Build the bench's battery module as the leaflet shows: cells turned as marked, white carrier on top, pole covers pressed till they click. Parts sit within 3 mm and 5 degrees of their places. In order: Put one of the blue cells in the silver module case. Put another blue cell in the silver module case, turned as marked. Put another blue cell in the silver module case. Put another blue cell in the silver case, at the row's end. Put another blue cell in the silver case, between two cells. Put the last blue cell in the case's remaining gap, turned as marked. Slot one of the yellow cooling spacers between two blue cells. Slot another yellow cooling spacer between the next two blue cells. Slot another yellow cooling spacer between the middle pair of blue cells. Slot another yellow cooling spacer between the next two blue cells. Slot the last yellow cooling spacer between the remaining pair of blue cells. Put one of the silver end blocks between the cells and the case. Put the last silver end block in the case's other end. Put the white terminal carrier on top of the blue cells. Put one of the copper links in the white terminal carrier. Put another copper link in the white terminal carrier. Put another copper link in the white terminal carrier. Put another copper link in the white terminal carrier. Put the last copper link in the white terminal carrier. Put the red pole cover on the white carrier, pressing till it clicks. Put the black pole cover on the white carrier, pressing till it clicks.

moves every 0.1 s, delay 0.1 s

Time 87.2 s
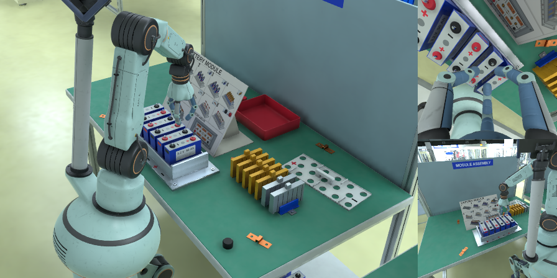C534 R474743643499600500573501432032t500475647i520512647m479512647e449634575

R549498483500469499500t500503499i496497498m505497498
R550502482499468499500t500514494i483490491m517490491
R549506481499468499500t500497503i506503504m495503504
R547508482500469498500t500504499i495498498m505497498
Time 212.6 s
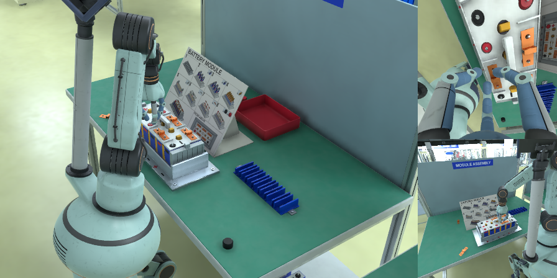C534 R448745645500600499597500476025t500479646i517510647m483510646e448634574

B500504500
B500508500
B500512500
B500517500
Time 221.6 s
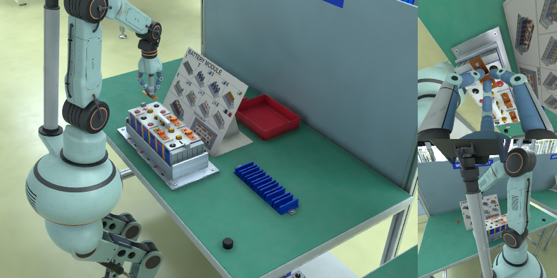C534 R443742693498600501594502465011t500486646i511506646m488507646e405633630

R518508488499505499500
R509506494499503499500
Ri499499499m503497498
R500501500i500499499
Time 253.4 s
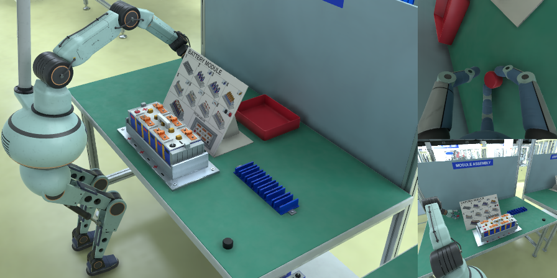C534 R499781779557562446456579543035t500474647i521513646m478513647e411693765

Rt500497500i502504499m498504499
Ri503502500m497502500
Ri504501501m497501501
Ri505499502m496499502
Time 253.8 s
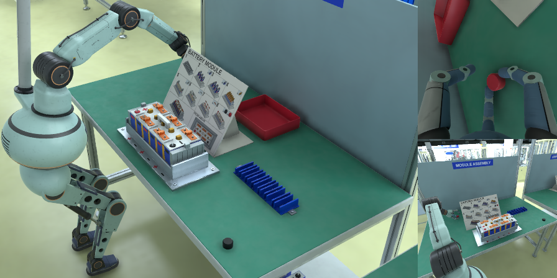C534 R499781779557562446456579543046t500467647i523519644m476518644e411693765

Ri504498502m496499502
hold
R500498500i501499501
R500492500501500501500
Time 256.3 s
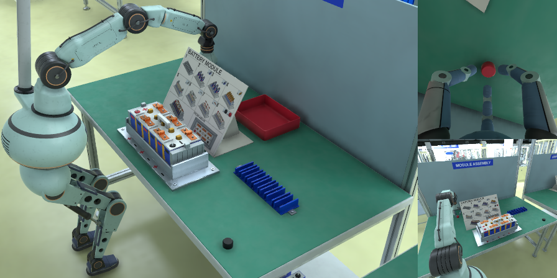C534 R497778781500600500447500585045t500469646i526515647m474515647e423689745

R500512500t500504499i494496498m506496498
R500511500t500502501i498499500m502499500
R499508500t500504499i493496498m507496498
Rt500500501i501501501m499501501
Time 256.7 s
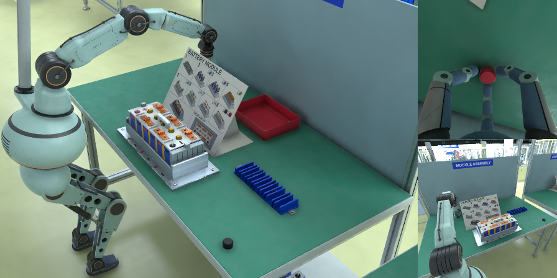C534 R497783781500600500447500585038t500472646i523513646m477513646e423691746

hold
Rt500502500i499499501m501499501
Rt500510500i496498500m504498500
Rt500506500i496497500
Rt500505500i496497500m504497500
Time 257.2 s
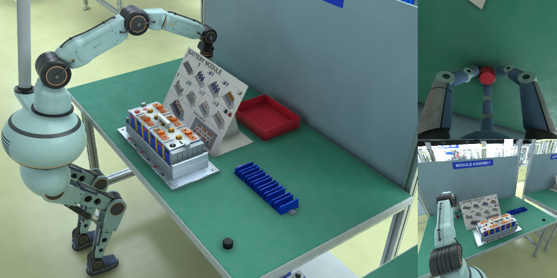C534 R497783781500600500447500585033t500476647i521512647m479512647e423691746

Rt500508496i488493495m512493495
Rt500521489i474485484m526484484
Rt500531481i463479470m537479470
Rt500530481i464479470m537478470
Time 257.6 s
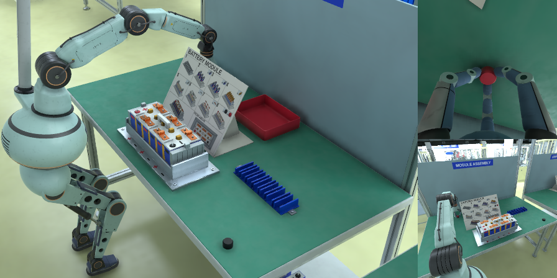C534 R497783781500600500447500585027t500479646i519511647m481511647e423691746

Ri465480472
hold
Ri466479473
hold
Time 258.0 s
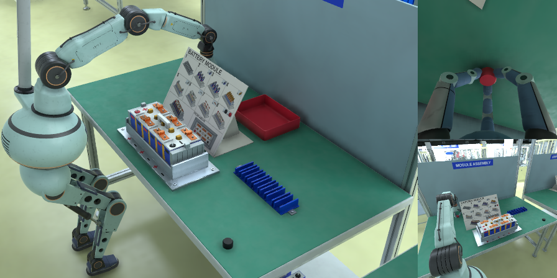C534 R497783781500600500447500585025t500481645i517511645m482511646e423691746

R498494500
R494487500
R486483499
R477482498499501500500
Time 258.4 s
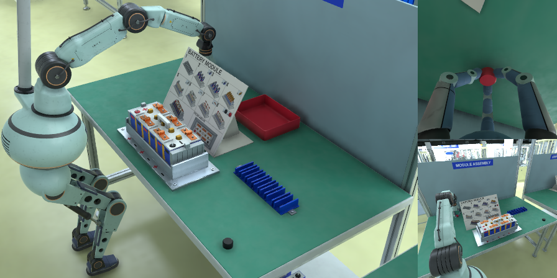C534 R495779781500600500447500585025t500481645i517511645m482511646e422688745

R472482497499502500500
R471483496499502500500
R468482494499503500500
R465482491500505500500
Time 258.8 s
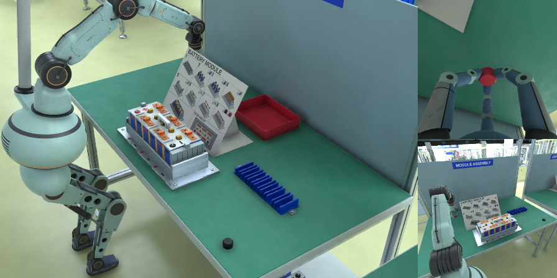C534 R483772779501600498450502586025t500481645i517511645m482511646e414674744

R462482487500506500500
R461483483499508499500
R464485480500510499500
R466486476500511499500
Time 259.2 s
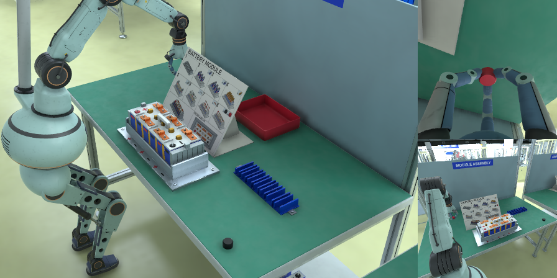C534 R466764773503600498459503591025t500481645i517511645m482511646e402658739

R470488474500512500500
R475489473501512500500
R480489473501512500500
R482488471501512499500t500528483i467479474m536477470
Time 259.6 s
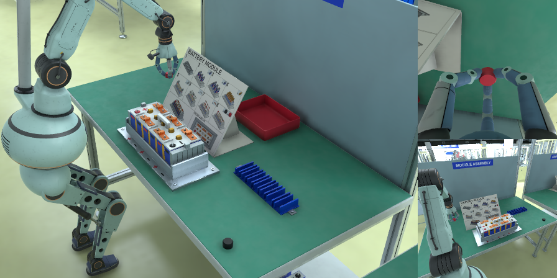C534 R454759762505600499476502597025t500481645i517511645m482511646e389647731

R483486467502512499500
R483485462502513500500
R484485459501513500500
R486485458501512500500
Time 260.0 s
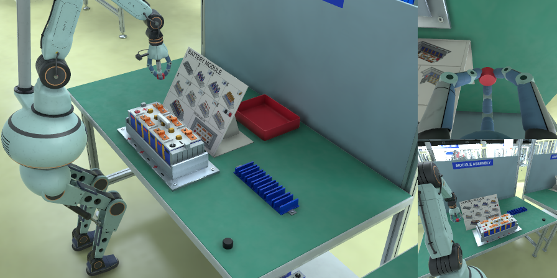C534 R446753747506600502496499600025t500481645i517511645m482511646e378640722

R487486457501510500500
R487487453501510500500
R487489450501509500500
R487491449500507500500
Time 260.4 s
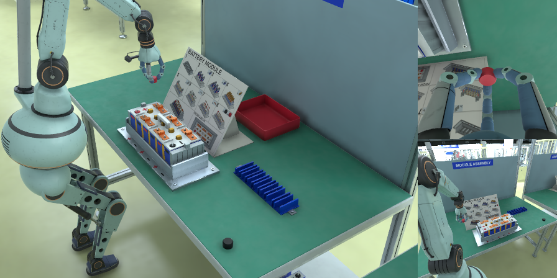C534 R440748730508600503510496599025t500481645i517511645m482511646e366635716

R488494449500505500500
R489497448500505500500
R489501448499504500500
R489503448
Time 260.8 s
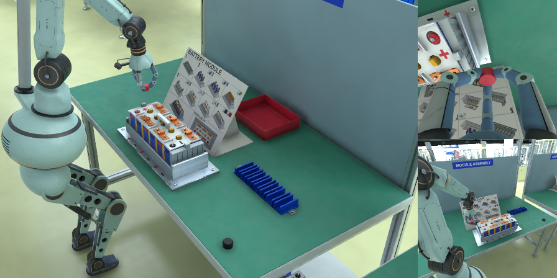C534 R434745705509600505520494598025t500481645i517511645m482511646e358634715

R490505451498501501500
R490507454498501501500
R492507463498501500500
R495505475
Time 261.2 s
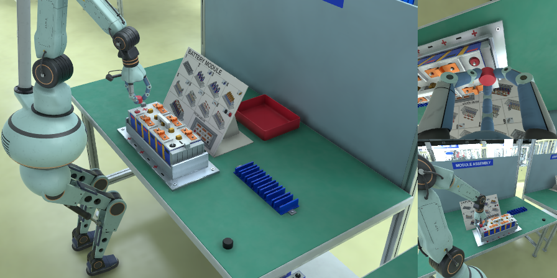C534 R429747684509600504522494597025t500481645i517511645m482511646e360634715

R498503487
R500501495
hold
hold
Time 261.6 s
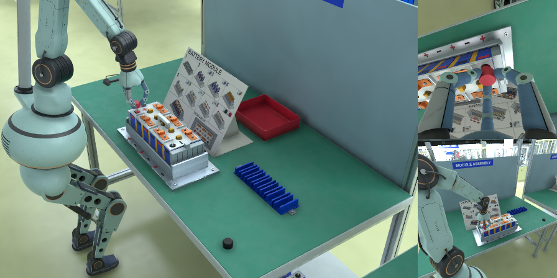C534 R428748679509600503522495597025t500481645i517511645m482511646e363634714

R501504498m537478469
R501507497500499500500
R501507498
R500507499
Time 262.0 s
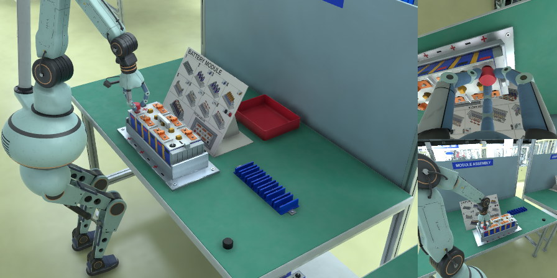C534 R428750678509600503521496598025t500481645i517511645m482511646e364634713

R500507500
R500507500
R500508500
R500509500
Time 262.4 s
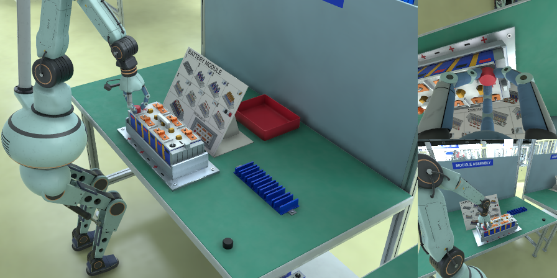C534 R428753678509600503521496598025t500481645i517511645m482511646e366635712

R499510500
R500512500
Rt500528483i466479473m535478472
hold
hold
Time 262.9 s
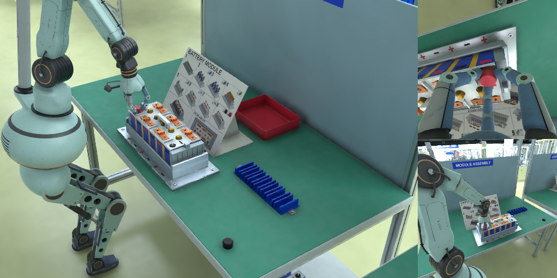C534 R428754678509600502521496598024t500482645i516512644m482512645e367635711

R499505500
R499500500
R500497500
R500495500
hold
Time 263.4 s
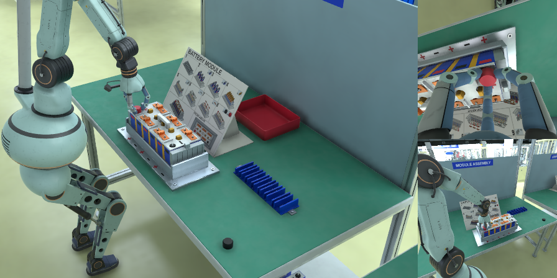C534 R428754678508600503521496598024t500481645i516511645m482512646e367635712

hold
R500499500
hold
Rt500522488i473483482m529483481
Rt500508496i490494495m511494495
R500500500t500499500i501500500m499500500
Rt500497500i502502500m498501500
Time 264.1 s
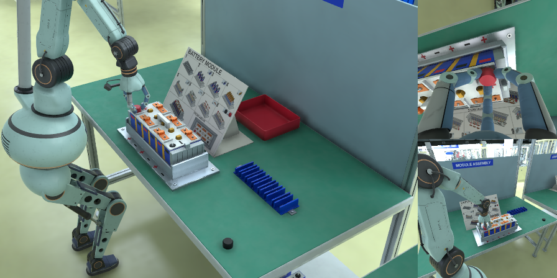C534 R428753678508600503521496598025t500480645i517511645m481512646e366635712

Rt500495500i503502500m496502500
Rt500491501i507503501m494503500
Rt500490501i508503501m494503500
Rt500494501i506502501m496502500
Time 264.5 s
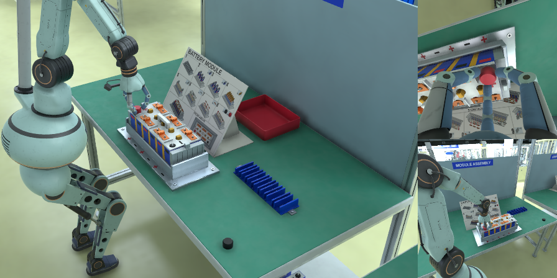C534 R428753678509600503521495598035t500475645i521514646m477514646e366635712

hold
R500500500501500500500
hold
hold
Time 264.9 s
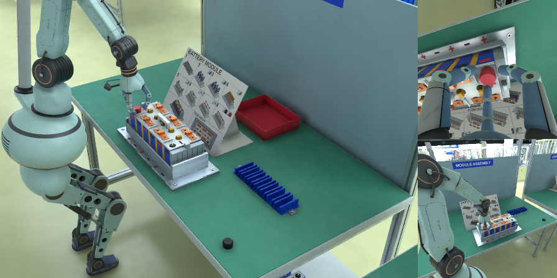C534 R428753678509600503521495598046t500469646i526516646m473516646e366635712

hold
R500494500
R500488499t500501500
R502483496
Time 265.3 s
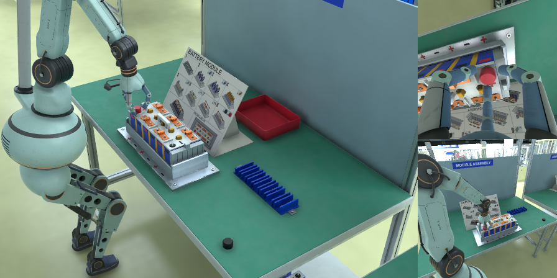C534 R428752678509600504521495598046t500469646i526516646m473516646e366635712

R506481490500499500500
R513480477499498501500
R519483465499497502500t500499500
R524487457499496502500
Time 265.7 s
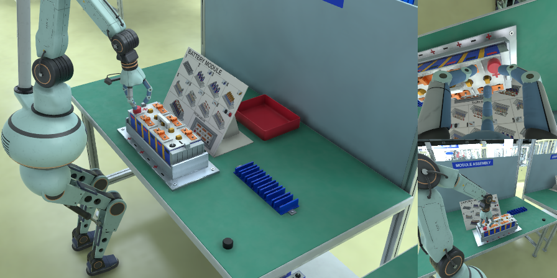C534 R431743673508600503520495598045t500470646i526516646m473516646e365634712

R526492454499496501500
R526496452499496501500
R526499452499496501500
R526502452499496501500
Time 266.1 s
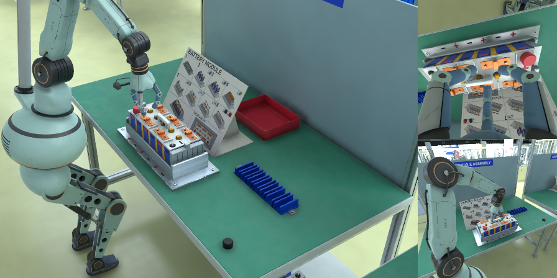C534 R441739653505600503514496599046t500469646i526516646m473516646e378638701

R527505452498496501500
R527508452498497501500
R527510453499497500500
R526513453499496500500
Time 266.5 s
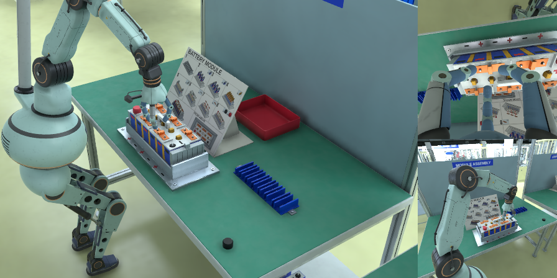C534 R451740634503600502509498600046t500469646i526516646m473516646e392647686

R525516454498496501500
R525521455498496501500
R524525457499496500500
R522530461499497500500
